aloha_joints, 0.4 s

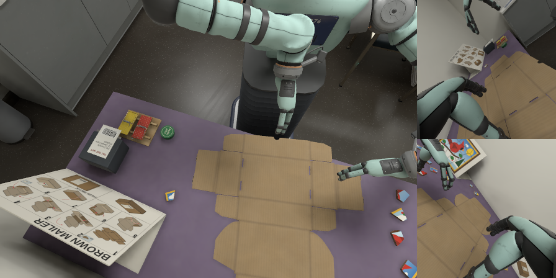R joints 129 53 -90 131 -128 95 -101, 403 -40 261, 0 0 -100, 100 0 0, 81, tips 13 -10 103, 18 89 104, 3 90 105. L joints 56 60 -28 97 128 -87 -14, 518 187 172, 3 -14 -99, -21 97 -14, 81, tips 13 10 103, 18 -89 104, 3 -89 105. Torso joints 212. Base. Camera 752 -159 850, -39 -11 -91, -14 99 -6
[0.971, 1.042, -0.495, 1.697, 2.232, -1.516, -0.242, 1.00, 0.013, 0.010, 0.103, 0.018, -0.089, 0.104, 0.003, -0.089, 0.105, 2.255, 0.928, -1.572, 2.278, -2.233, 1.651, -1.768, 1.00, 0.013, -0.010, 0.103, 0.018, 0.089, 0.104, 0.003, 0.090, 0.105, 0.212, 0.000, 0.000, 0.000]

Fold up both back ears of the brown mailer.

[0.970, 1.042, -0.495, 1.697, 2.232, -1.515, -0.242, 0.76, 0.013, 0.010, 0.103, 0.013, -0.089, 0.104, 0.005, -0.037, 0.064, 2.255, 0.928, -1.572, 2.278, -2.233, 1.651, -1.768, 1.00, 0.013, -0.010, 0.103, 0.018, 0.089, 0.104, 0.003, 0.090, 0.105, 0.212, 0.000, 0.000, 0.000]
